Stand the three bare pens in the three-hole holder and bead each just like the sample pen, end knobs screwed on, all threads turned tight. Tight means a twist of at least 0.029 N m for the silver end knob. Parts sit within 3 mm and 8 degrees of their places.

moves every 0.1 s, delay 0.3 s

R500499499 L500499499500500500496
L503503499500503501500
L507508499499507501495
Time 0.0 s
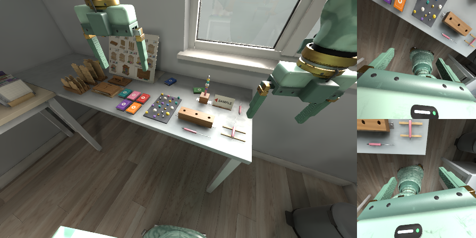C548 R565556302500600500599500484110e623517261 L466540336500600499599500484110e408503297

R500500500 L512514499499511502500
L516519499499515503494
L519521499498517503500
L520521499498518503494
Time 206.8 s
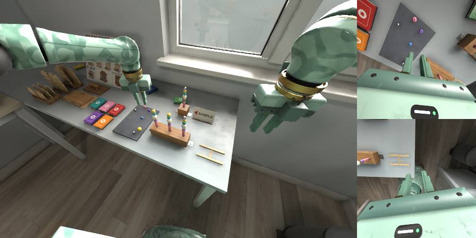C548 R561568301500600500599500484027e621509260 L458595361500600500600500503019e413521307

L483526512501491500500
L493520505
L500510502
hold
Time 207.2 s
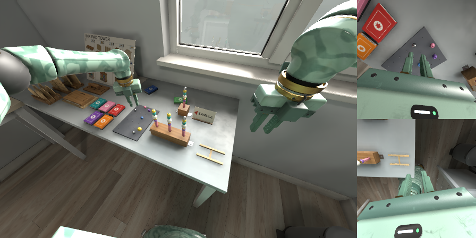C548 R561568301500600500599500484027e621509260 L446606370500600500597500524019e413530308

hold
L500499499500499500500
hold
hold
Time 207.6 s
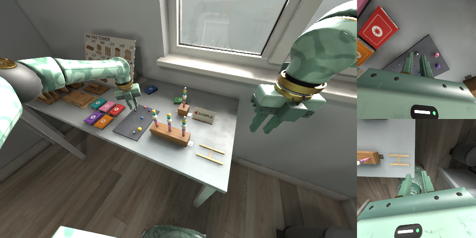C548 R561568301500600500599500484027e621509260 L444611371500600500596500527019e414534309

L500506500500501500500
L500512500
L500513500
L501509500
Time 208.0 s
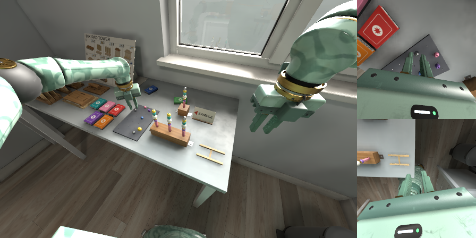C548 R561568301500600500599500484027e621509260 L444612371500600500596500528019e414534309

hold
hold
hold
L500499499500500500489
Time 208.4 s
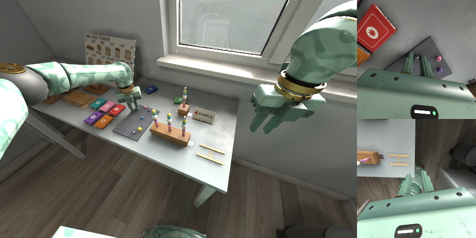C548 R561568301500600500599500484027e621509260 L444617371500600500596500527019e415537309

hold
hold
hold
L500492499
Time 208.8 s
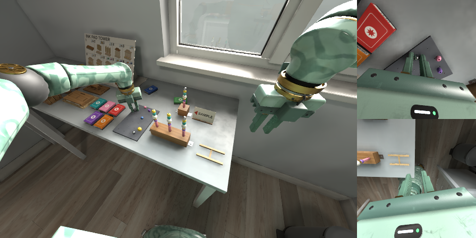C548 R561568301500600500599500484027e621509260 L444617371500600500596500527011e415537309

L502479498500500500496
L510469492
L521464483
L529463476e498471496
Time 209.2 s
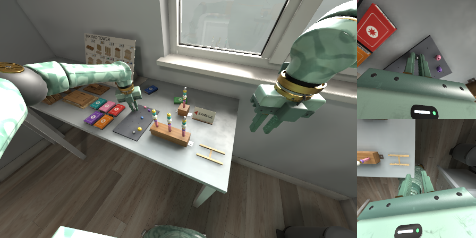C548 R561568301500600500599500484027e621509260 L444613371500600500596500527012e414535309

L533465474e502471496
L535466473e505472496
L535466472
L535467472
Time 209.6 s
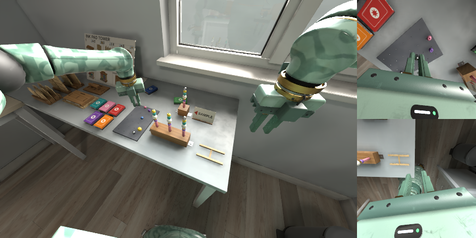C548 R561568301500600500599500484027e621509260 L454599364500600501596500527012e412526307

L536470471
L538473470
L540477469
L540483469
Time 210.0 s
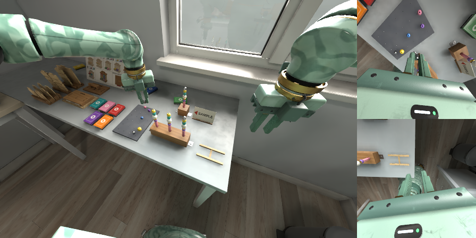C548 R561568301500600500599500484027e621509260 L471583350500600500596500527012e416512305

L539489470
L532496475
L522502482
L512504490
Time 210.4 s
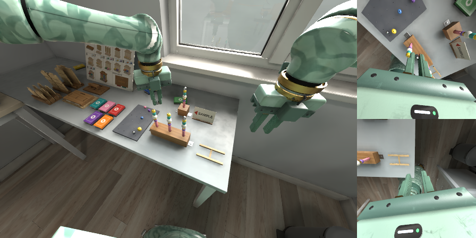C548 R561568301500600500599500484027e621509260 L485576339500600500596500527012e422505305

hold
hold
hold
L500500498
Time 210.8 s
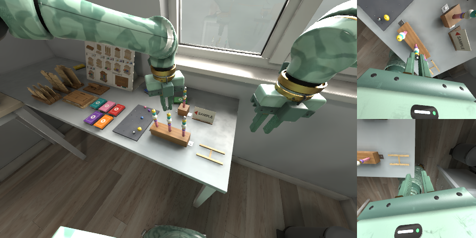C548 R561568301500600500599500484027e621509260 L494577332500600500596500527012e429503305

L501501496
L502502495
L502503497
L500504499
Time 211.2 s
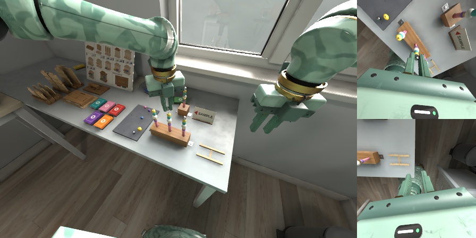C548 R561568301500600500599500484027e621509260 L494577332500600500596500527012e429503305

L500505499
L500505499
L500505499
L500504499
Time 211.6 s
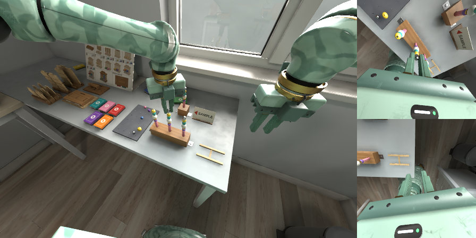C548 R561568301500600500599500484027e621509260 L494579331500600500596500527012e429503305

L500499499
L499499500
hold
hold
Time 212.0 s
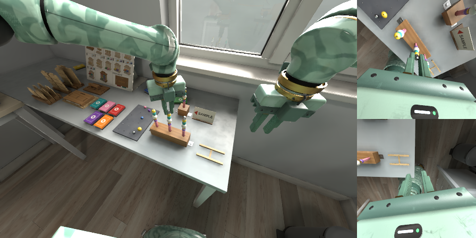C548 R561568301500600500599500484027e621509260 L495580331500600500596500527012e430504306

hold
hold
L500500499500522500500
L500499498500545501500
L499500498501553501500
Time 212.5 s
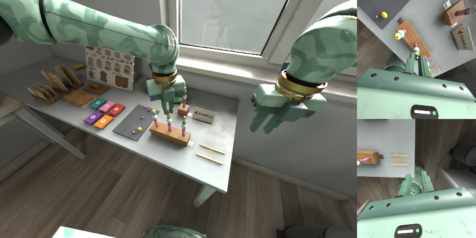C548 R561568301500600500599500484027e621509260 L494580331500600500596500527012e429504306

L499500498501553500500
L499500498500553501500
L499500499500553501500
L500499500500553501500
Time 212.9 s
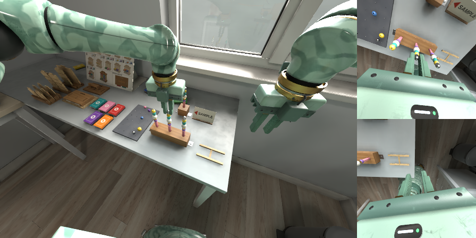C548 R561568301500600500599500484027e621509260 L494580330500600500594500465012e427510308

L500499500500553501500
L500500499501553500500
L500500499501553500500
L500500500501553501500
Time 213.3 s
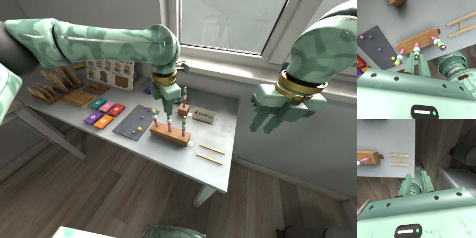C548 R561568301500600500599500484027e621509260 L494580330500600500530500405012e425520310

L500500500500553501500
L500500499500553500500
L500499499501553500500
L499499500501554500500
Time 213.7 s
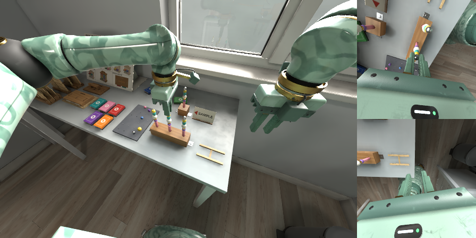C548 R561568301500600500599500484027e621509260 L494580330500600500462500408012e424526311

L500500500501553501500
L500500500501553501500
L500500499500553500500
L500500499500553500500e504521500
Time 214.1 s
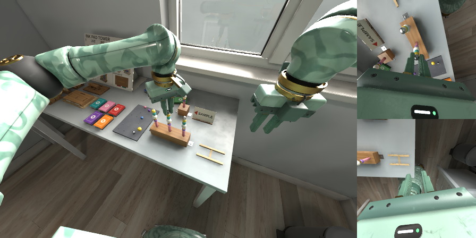C548 R561568301500600500599500484027e621509260 L494580330500600500404500473012e425536313

L500500499501554501500
L500500499501553501500
L500500500500553501500e503509500
L499500500500553501500e501503500
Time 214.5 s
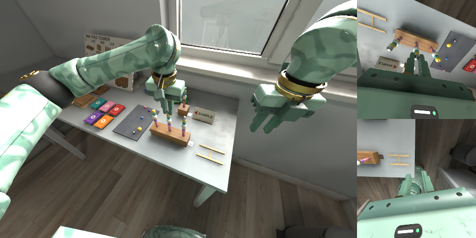C548 R561568301500600500599500484027e621509260 L494580330500600500414500551012e427544313

L499499500500553500500e500501500
L500499499500553500500e500502500
L500500499501550500510
L500500500501531500500e501504500
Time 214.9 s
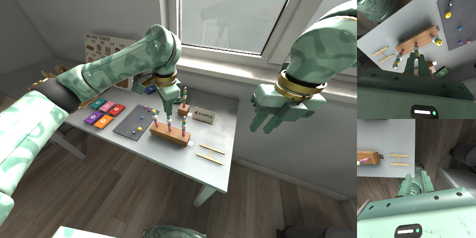C548 R561568301500600500599500484027e621509260 L494580330500600500467500594012e428546313

L500499500500511501500
hold
L500499499500496500500
L499500499500478499500
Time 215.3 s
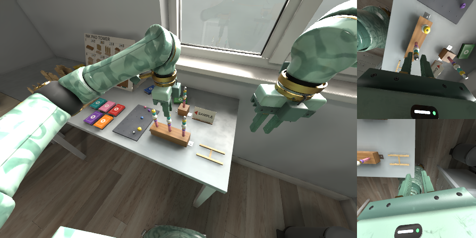C548 R561568301500600500599500484027e621509260 L494580330500600500525500597022e428547313

L499500499500458499500
L500499499500449500500
L501499499500447500500
L500499500500447499500
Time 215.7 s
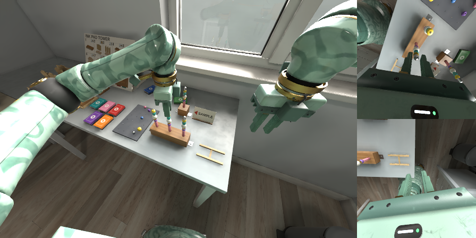C548 R561568301500600500599500484027e621509260 L494580330500600500502500600022e427546313

L499499500500447499500
L500499500500448500500e498485499
L500499499500448500500
L500499499500447499500
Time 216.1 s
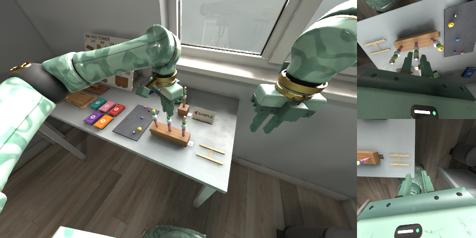C548 R561568301500600500599500484027e621509260 L494580330500600500430500571022e425538313

L500499499500447499500
L500499499499447499500
L500499499499447499500
L500499500500447500500
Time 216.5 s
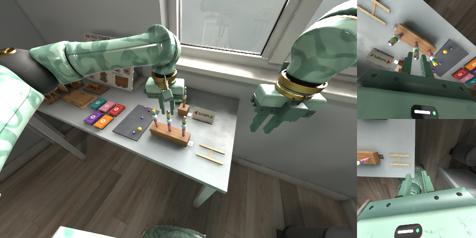C548 R561568301500600500599500484027e621509260 L494580330500600500400500490022e424528312

L500499500500447500500
L500499499500447500500
L500499499500447500500
L500500499500448499500
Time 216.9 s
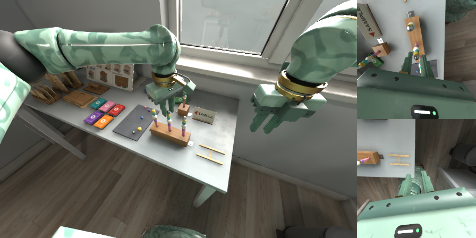C548 R561568301500600500599500484027e621509260 L494580330500600500430500429022e424522311

L500500499500447499500
L500499499499447499500
L500498500499447500500
L500499500500448500500
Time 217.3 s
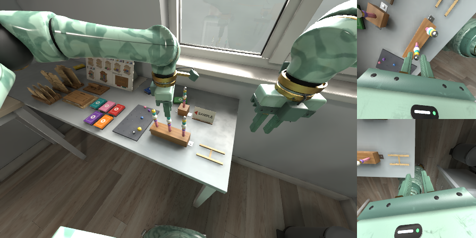C548 R561568301500600500599500484027e621509260 L494580330500600500502500400022e426515309

L500499499500448500500e507479492
L500499499500447499500
L500499500500447499500e506486494
L500500499500447500500e503495498
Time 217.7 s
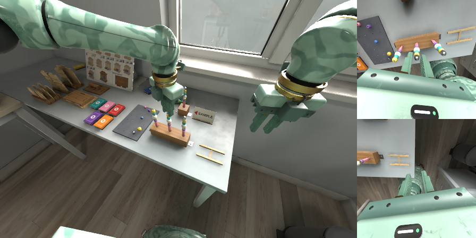C548 R561568301500600500599500484027e621509260 L494580330500600500573500432022e428507307

L500499499500447500500e500500500
L499499499500448499500e500500500
L499500500500451499500e500500500
L500500500500469500500
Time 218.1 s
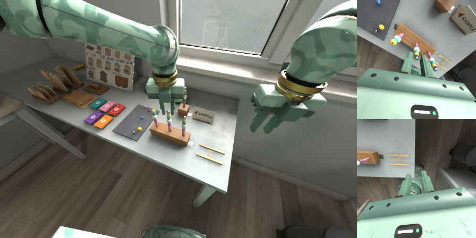C548 R561568301500600500599500484027e621509260 L494580330499600500599501515022e431501304

L500500499500489500500
L500499499
hold
L500499500500500500486
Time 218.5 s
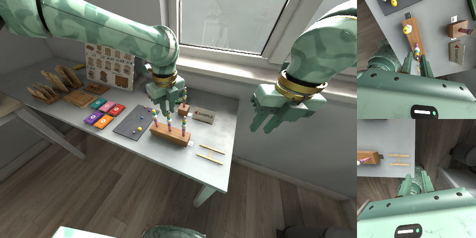C548 R561568301500600500599500484027e621509260 L494580330500600500581500559022e431500304

hold
hold
hold
L499499499500504500500
L499499499500523500496
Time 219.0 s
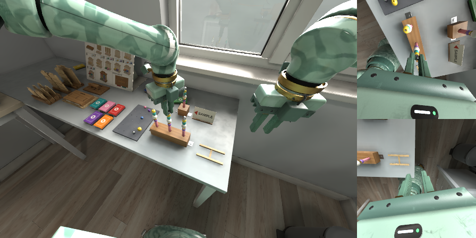C548 R561568301500600500599500484027e621509260 L494580330500600500581500559012e431500304

L500500499500542500500
L500500499500551500500
L500500500500552501500
L500499500500553501500
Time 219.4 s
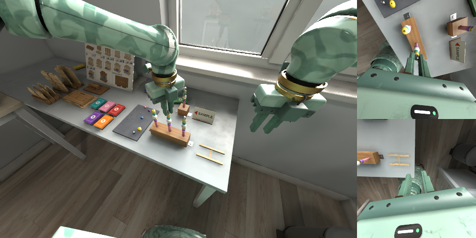C548 R561568301500600500599500484027e621509260 L494580330500600500589500546012e430502305

L500499500501553500500
L500500499501553500500
L500500499500553501500
L500500500500552501500
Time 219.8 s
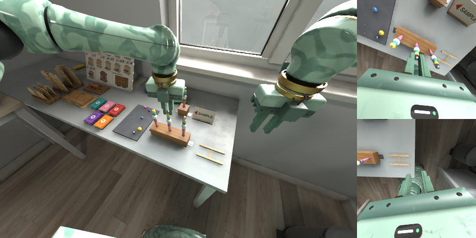C548 R561568301500600500599500484027e621509260 L494580330500600500596500470012e427510308

L499500500500553500500
L499499499500553500500
L500499499501553501500
L500500500501552501500
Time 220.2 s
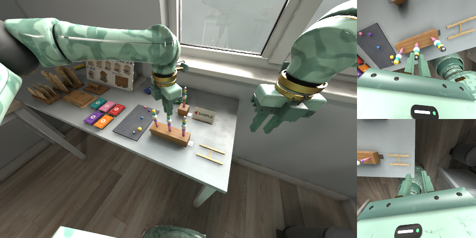C548 R561568301500600500599500484027e621509260 L494580330500600500546500411012e425519310

L500500500501552500500
L500500500500553500500
L500500499500553500500
L500500499501553500500
